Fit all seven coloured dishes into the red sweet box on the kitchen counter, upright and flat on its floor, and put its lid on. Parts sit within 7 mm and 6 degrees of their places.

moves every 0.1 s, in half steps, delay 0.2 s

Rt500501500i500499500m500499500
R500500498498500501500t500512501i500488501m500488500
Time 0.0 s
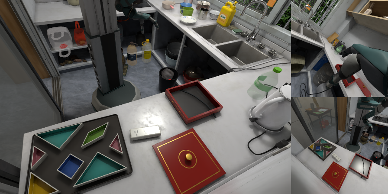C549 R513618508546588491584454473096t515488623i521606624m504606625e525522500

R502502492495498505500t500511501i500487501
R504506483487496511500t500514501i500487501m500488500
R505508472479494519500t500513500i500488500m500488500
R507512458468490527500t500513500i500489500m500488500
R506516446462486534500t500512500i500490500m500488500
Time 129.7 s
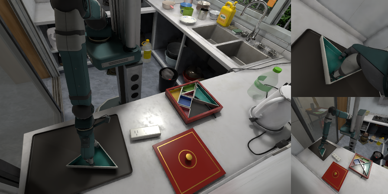C549 R451672313504600507499507400045t517504627i516585626m506544575e443540383

R500452500i500552477
R500454500
R500464500
R500478500t500451476i501551477
R500490500
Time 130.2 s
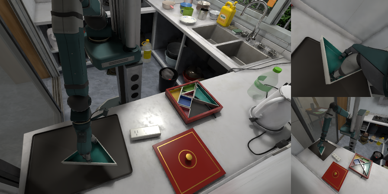C549 R451659313504600507499507400045t517504627i516585626m506544575e443532389

hold
hold
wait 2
B498500500
B491500500
B481500500
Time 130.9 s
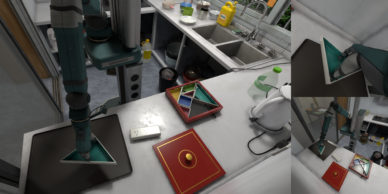C549 R451658313504600507499507400045t517504627i516585626m506544575e443532389

R503496503 B471500500
B462500500
B454500500
B447500499
Ri502551477 B441500499
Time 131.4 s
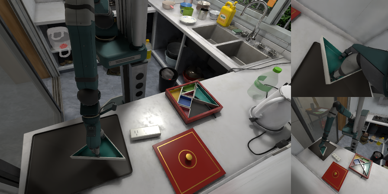C549 R462658318504600507499507400045t517504627i516585626m506544575e454531395

B437500500
B434500500
Rt499452476 B431500500
B431500500
Ri501552478 B433500500
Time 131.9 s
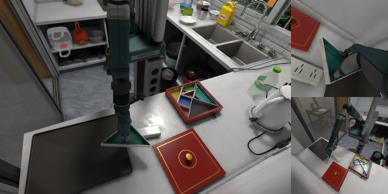C549 R490658333504600507499507400045t517504627i517584626m506544575e482531409

B436500500
Rt499452476 B440500500
Rt498452476 B445500500
Ri500550477 B452500499
B461500499
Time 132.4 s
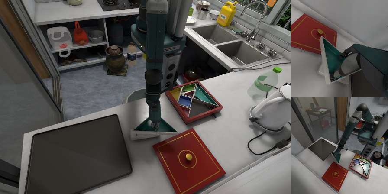C549 R525658350504600507499507400046t516504627i516586626m506544575e519531428

B469500500
B479500500
B489500500
hold
Ri501551478
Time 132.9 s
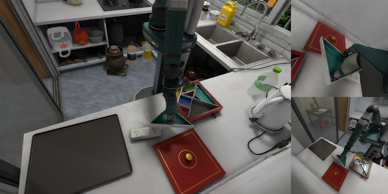C549 R540657358504600507499507400045t515504627i516585626m506544575e532531434

hold
Rt500452476
Ri502551477
hold
hold
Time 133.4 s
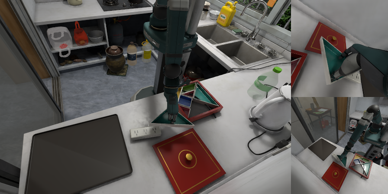C549 R540658358504600507499507400046t515504627i516586626m506544575e532531435

hold
R507500506500498500500
R516500510500496500500
R530498518500494500500
R544498528500490500500
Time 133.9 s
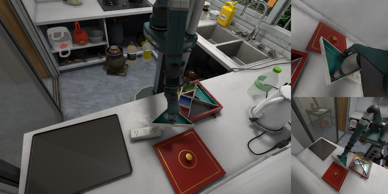C549 R541658359504600507500507400046t515504627i516586626m506544575e533531435

R560498538500486500500
R575498546500484500500
R582498550500482500500t501452476
R582498550500480500500
R583498548500480500500
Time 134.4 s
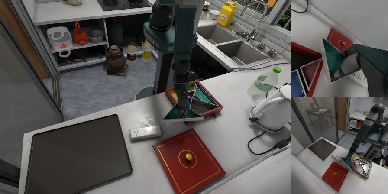C549 R556658368503600507512507401046t515504627i516586626m506544575e539529438

R585500549500480500500
R586502551500480500500
R582502550500480500500
R569502545500482500500t500452477
R557502535500486500500
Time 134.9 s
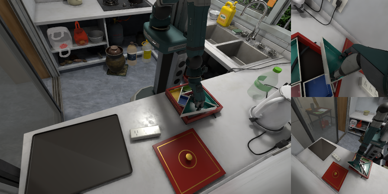C549 R580658382500600508532507406046t516504627i516586626m506544575e552526443

R542502523500490498500
R525500515t499452477
R513498507
hold
hold
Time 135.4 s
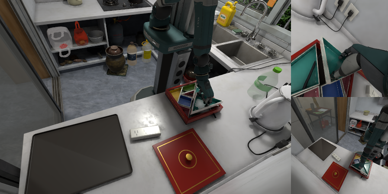C549 R589659388500600508539507408045t516504627i516586626m506544575e557526445

Rt500453477
hold
Ri501550477
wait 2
Rt500453478
R500500502498498500500
R500504502496500499500i500552478
R500508502t500453478
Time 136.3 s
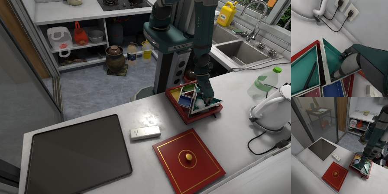C549 R589659388500600508539507408045t516504627i516585626m506544575e557526445

R500516502497500497500
R500522500
R500524500
R500524500t501451477
R500524502
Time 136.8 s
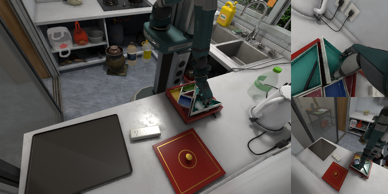C549 R589663388502600505539504408045t516506627i516589626m506544575e558529443

R500520500i502548477
R498518500
R498514500
R498508500
hold
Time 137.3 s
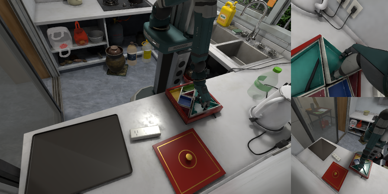C549 R589670388501600505539504408045t516506627i516588626m506544575e560534440

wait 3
R500500500
R500506500
R498514500t500451477
R498516500i501548477
R498514500500502500500
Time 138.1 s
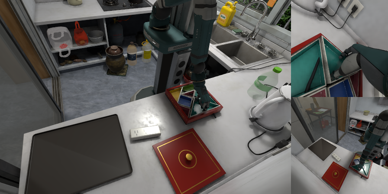C549 R589671388502600505539504408045t516506627i516588626m506544575e560535439

R500508500
R500504500
R498502500498500500500t500453478
Ri500550478
Rt501453479
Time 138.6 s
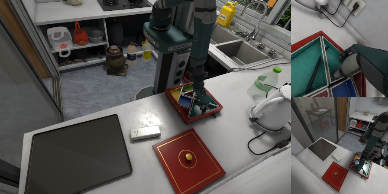C549 R589674388502600505539504408045t516505627i516586626m506544575e560538437

hold
Rt501464487i500540487
R500498500t500491496i499505499
Rt500495497i499497499
Rt500497497
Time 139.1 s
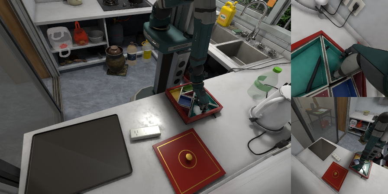C549 R589675388502600505539503408045t515508627i515591627m506544575e561538437

Rt499504499
Rt499499500i500498500
Rt500514499i501483498m500500498
Rt502526497i503470495m500500497
Rt502534493i503468491m500500497
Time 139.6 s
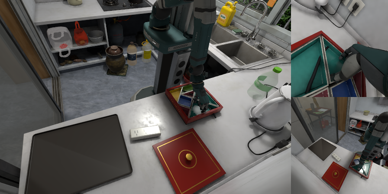C549 R589674388502600504539503408038t515509625i515580625m506544574e561538437

Rt500494500i499513501m500500501
hold
hold
hold
hold
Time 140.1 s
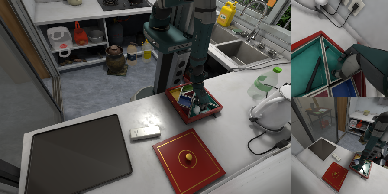C549 R589674388502600504539503408032t516515624i515579625m506544574e560538437

hold
hold
R500476500
R500452500
R499440498
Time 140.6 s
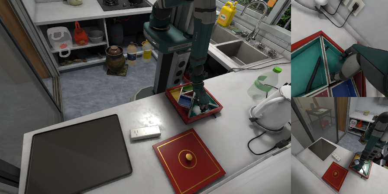C549 R589674388502600505539503408036t515512624i515581625m506544574e560538437

R495446488
R482468456500502502500
R470488424497504503500
R462498397497506505500
R456500383494506507500
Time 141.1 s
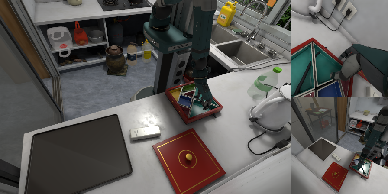C549 R587662382501600503538503407036t516512624i515582625m506544574e556529442

R451500378494504507500
R449498375494504507500
R449498375494502507500
R449500375494502507500
R449500375494500507500
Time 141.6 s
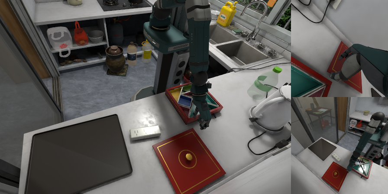C549 R575662350495600500533502406036t516512624i515582625m506544574e550540432

R450500380494500509500
R458500398494500507500
R467498419495500505500
R477498445
R486500467497498503500
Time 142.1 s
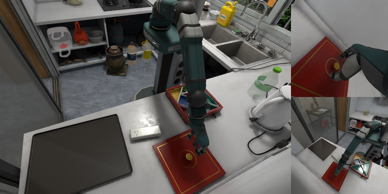C549 R563662319488599497533501406036t516512624i515582625m506544574e544560421

R493500486
R497500497498500500500
hold
hold
hold
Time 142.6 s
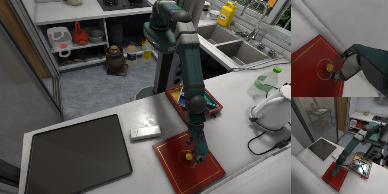C549 R560662313487599495533500406036t516512624i515582625m506544574e542569419

Rt500497501i500504501m500500505
Rt499490501i502511501m499501520
Rt500482500i504519500m498528544
Rt500480498i506519498m498554545
Rt500485498m499554530
Ri502506499m500539509
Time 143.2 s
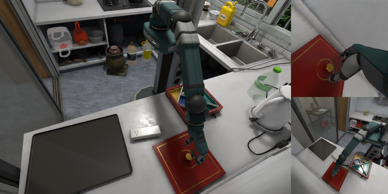C549 R560662313487599495533500406061t515499625i518596626m505554607e542568419

Rm500518500
Ri500501500
hold
Rt500511501i500485501m500488500
Ri500488501
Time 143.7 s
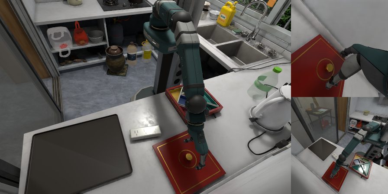C549 R560662313487599495533500406096t515488623i521606624m504605625e542568419

Rt500515501i500487500m500488500
Rt500512500i500489500m500488500
Rt500513500i500488500m500488500
Rt500513500i500488500m500488500
Rt500512500i500490500m500489500
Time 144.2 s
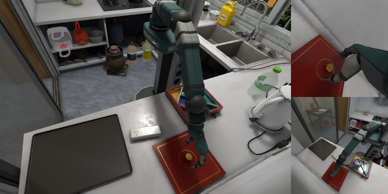C549 R560662313487599495533500406068t515505624i521587625m504588625e542568419

Rt500507500i500496500m500498500
Rt500501500i500496500m500496500
Ri500499500m500499500
Rt501511498i500491499m500494499
Rt500503500i500499500m500498500
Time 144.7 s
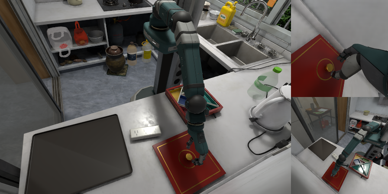C549 R560662313487599495533500406045t515516624i521576625m504577625e542568419

Rt501510499i500494499m500496499
Rt500496501i500504501m500501501
Ri500503500m500501500
hold
hold
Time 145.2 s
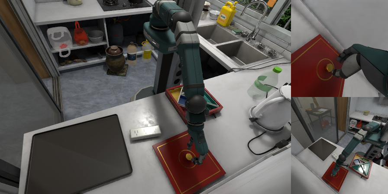C549 R560662313487599495533500406036t516522624i521572625m504574625e542568419

hold
hold
R502500500
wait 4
R500502500
R500506500
R500516500
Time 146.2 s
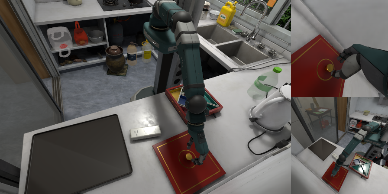C549 R560662313487599495533500406041t515519625i521575625m504575625e542569419

R500528500
R500536502
R500536500
R500532500
R500528502
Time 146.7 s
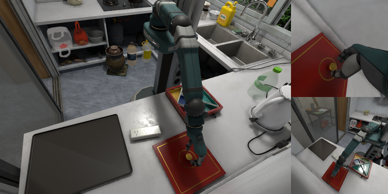C549 R560668313487599495533500406041t515519625i521575625m504575625e542575418

R500522502
R500516500
R500512500
R500506500
R500502500
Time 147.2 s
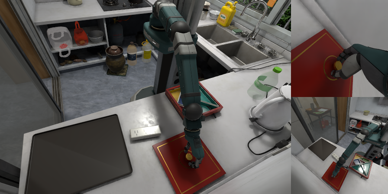C549 R560675313487599495533500406041t515519625i521575625m504575625e542579418

hold
hold
Rt500506500i500496500m500495500
hold
Rt500506500i500496500
Rt500505500i500496500m500495500
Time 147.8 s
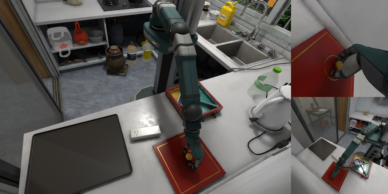C549 R560675313487599495533500406037t515521625i521573625m504573625e542580418

Rt500505500i500496500
Ri500496500m500496500
Rt499500500i500496500m500495500
Ri500496500
Ri500496500m500495500
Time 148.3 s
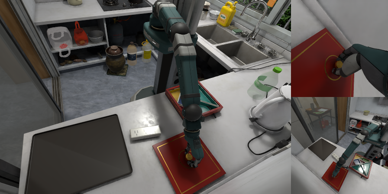C549 R560676313487599495533500406025t516527625i521567625m504566625e542580418

Ri500496500m500501500
Ri500496500m500501500
Rt500503499i501500500m500499499
Rt501507498i500498499m500496499
Rt500506499i500499499m500497499
hold
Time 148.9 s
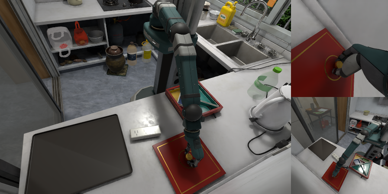C549 R560676313487599495533500406022t515526625i521563625m504564625e542580418

Ri500498500
hold
Ri500497499m500498499
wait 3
R498496500
hold
R500496502
hold
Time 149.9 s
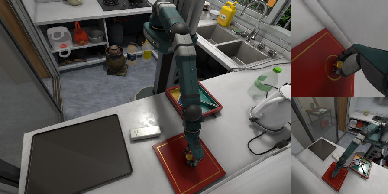C549 R560676313487599495533500406020t515528624i521563625m504563625e542580418

hold
R500490500
R500480500
R500466500
R500452500
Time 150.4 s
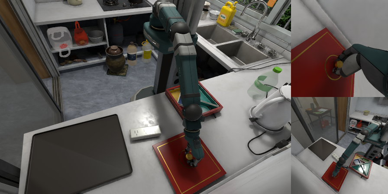C549 R560675313487599495533500406020t515528624i521563625m504563625e542579418

R500446502t501505499m500497500
R500448502t501506498i499497499m500497499
R500450502i499496499
R500450508t500506499m500497499
R508448533502502499500
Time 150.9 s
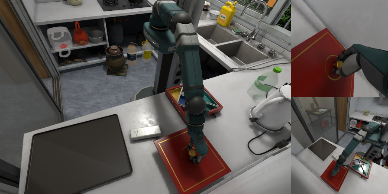C549 R560662313487599495533500406019t516529624i521563625m504562625e542570419

R516450560503502495500
R518460581503504495500
R520476592506504493500
R523488595508504494500
R525496595508502494500
